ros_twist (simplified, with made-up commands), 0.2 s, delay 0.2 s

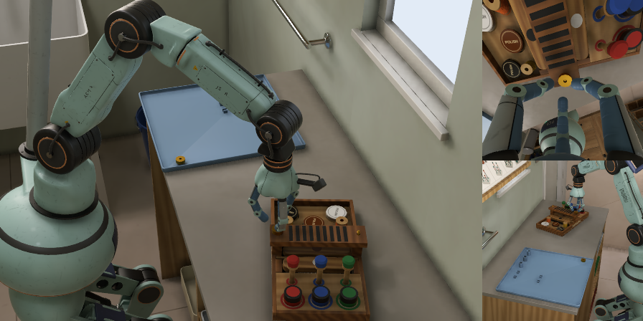R 364 -329 127, 0 0 -100, -89 -45 0, 32, tips 0 -24 147, 21 12 146, -20 12 146. Base. Camera -55 -1416 1189, 24 75 -61, 95 -30 0

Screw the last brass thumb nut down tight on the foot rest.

twist: {linear: {x: -0.068, y: 0.229, z: -0.006}, angular: {x: 0.01, y: 0.02, z: 0.51}}
gripper: {position: 0.033}
thumb: {thumb_x: 0.000, thumb_y: 0.000, thumb_z: 0.000}
index: {index_x: 0.000, index_y: 0.000, index_z: 0.000}
middle: {middle_x: 0.000, middle_y: 0.000, middle_z: 0.000}
cmd_vel: {linear: {x: 0.000, y: 0.000}, angular: {z: 0.00}}
